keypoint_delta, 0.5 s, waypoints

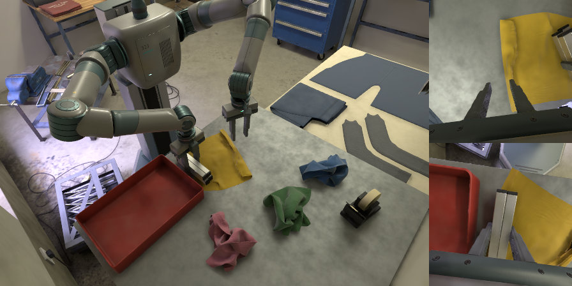R -135 869 684, 1 100 0, 71 -1 70, 41. L 61 810 791, 0 100 1, -93 0 -38, 46. Base. Camera 887, -4 73 68, 100 5 0

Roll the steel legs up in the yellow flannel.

R500499500528500529472500473 L479556490499500499499501500 B500500501
